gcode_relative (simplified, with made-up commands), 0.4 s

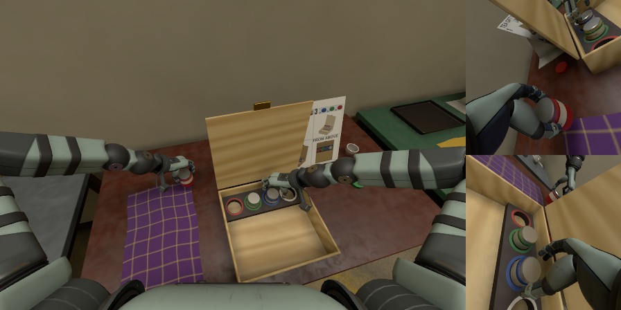R 415 -154 885, 1 1 -100, 46 89 1, 59, tips 13 -2 105, 21 69 106, 6 70 105, -9 35 48. L 468 185 912, -1 -1 -100, -73 68 0, 45, tips 13 -10 105, 21 -67 105, 6 -68 105, -8 -36 46. Base. Head 0 53. Camera 130 0 1492, 60 0 -80, 0 -100 0

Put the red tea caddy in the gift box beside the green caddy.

T1 G91 G1 X13.1 Y-76.4 Z31.1 A0.8 B-0.1 C1.3 S75.2
T1 M100 (thumb) -0.6 0.6 0.7
T1 M100 (index) -1.0 5.6 0.2
T1 M100 (middle) 0.0 4.5 1.2
T1 M100 (ring) 0.1 -1.0 4.0
T2 G91 G1 X-68.8 Y-49.8 Z24.6 A0.0 B1.9 C-2.5 S30.3
